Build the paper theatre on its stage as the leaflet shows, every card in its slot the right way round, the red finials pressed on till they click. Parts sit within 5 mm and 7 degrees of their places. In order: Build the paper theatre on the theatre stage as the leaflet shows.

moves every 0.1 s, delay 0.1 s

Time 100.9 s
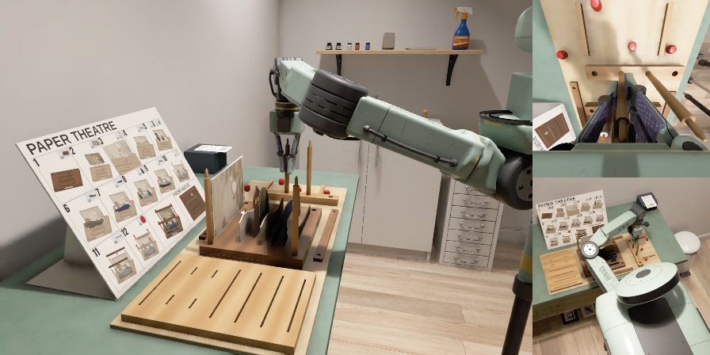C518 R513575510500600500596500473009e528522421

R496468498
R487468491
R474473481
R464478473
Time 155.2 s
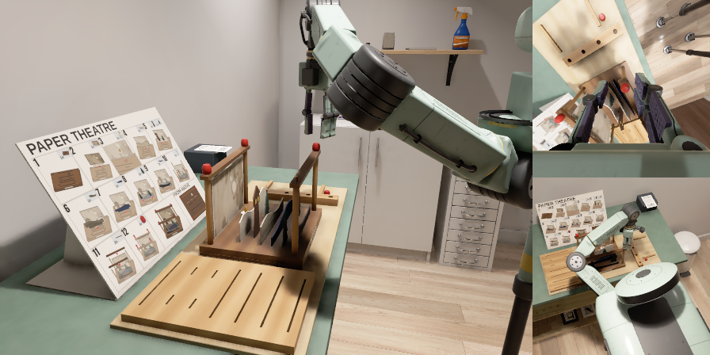C518 R530546484500600500577500437043e537513398

R506513513500480500500
R506517514500480500500e498499508
R506517514500481500500e492508510
R506517513500481500500e492508510
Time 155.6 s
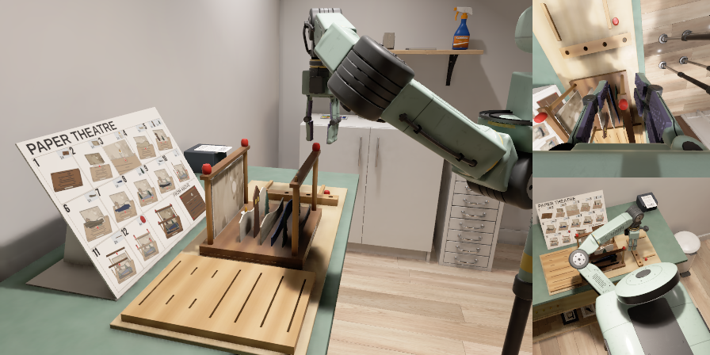C518 R533552489500600500592499461043e536513402

R506517513501481500500e491511510
R506517513501480501500e491512511
R506518514500480500500
R505517514500481500500
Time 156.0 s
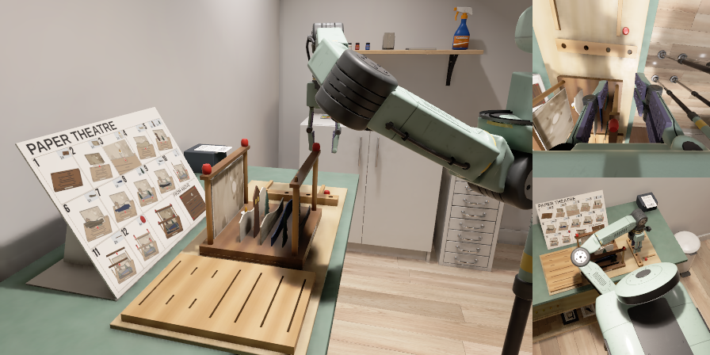C518 R535559495500600500599500489043e533516406

R506517514500481500500e494506511
R506517513500480500500e491513512
R506518513500480500500e494508512
R505518513501481501500e498501510
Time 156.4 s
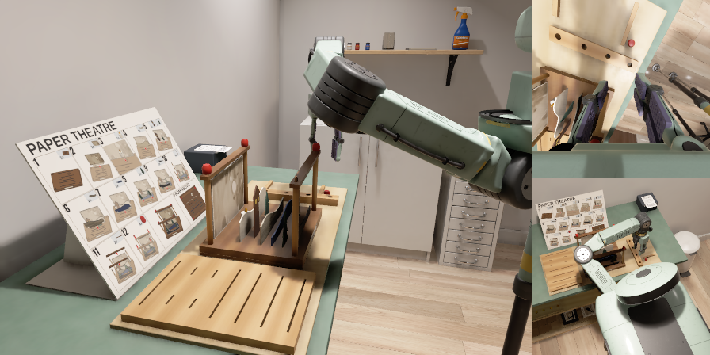C518 R537566500501600500599499517043e530519412

R506517513501481501500e495508512
R506517513500481500500e492514514
R506517514500480499500e494510514
R506517514500480500500
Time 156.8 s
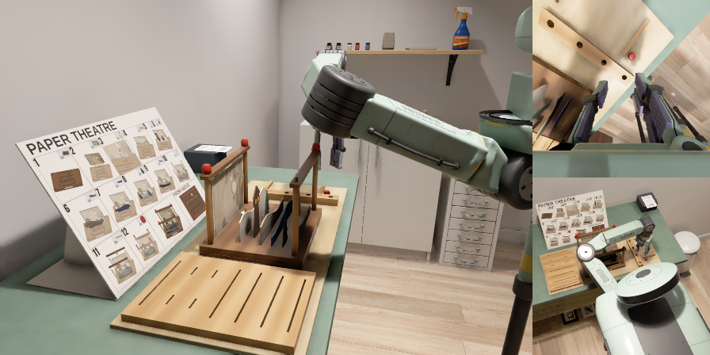C518 R540574506500600500590500543043e528522417

R506517513500480500500e498502512
R506518513500481500500e494513514
R505517514501481500500e494516514
R506517513501481500500e497509514
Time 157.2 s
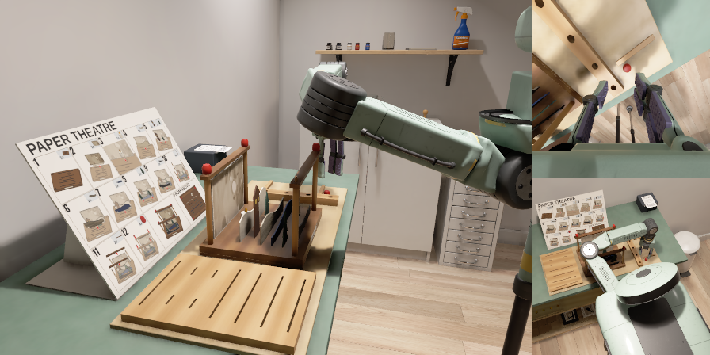C518 R542581512501600500574500567043e526526423

R505515511500483501500e499502511
R504515509500487501500
R503515506501491500500
R502512503501495500500
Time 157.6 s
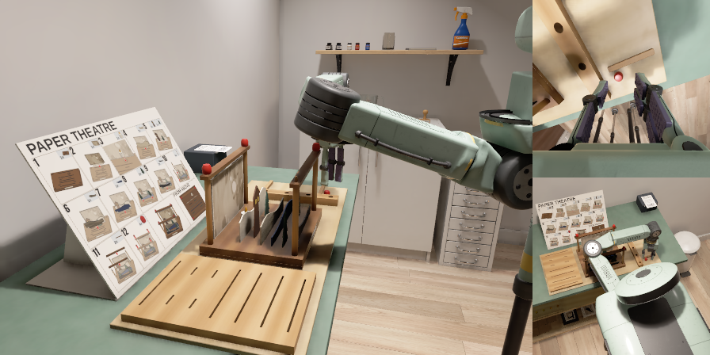C518 R544588516500600500559500581043e526527427

R501506501
R500501501500500500500
hold
hold
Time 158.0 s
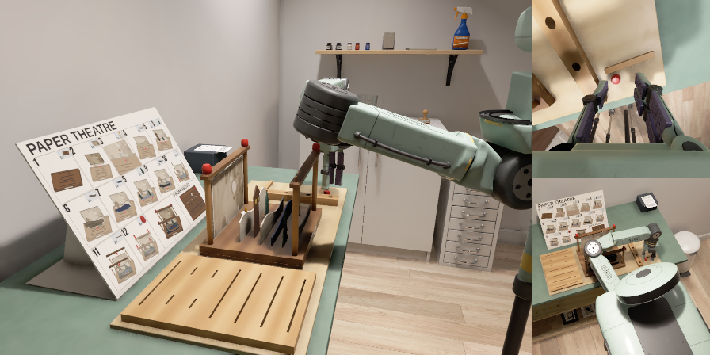C518 R544589516500600500558500581043e525528428

hold
R500508500
R501515500
R501516499
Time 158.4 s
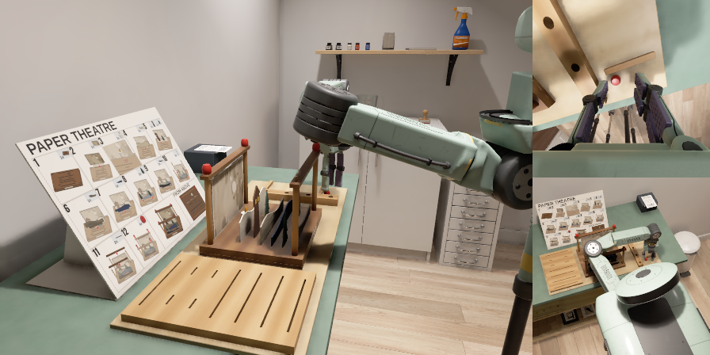C518 R544592516500600500558500581043e525529428

R501512500
R500507500
hold
hold
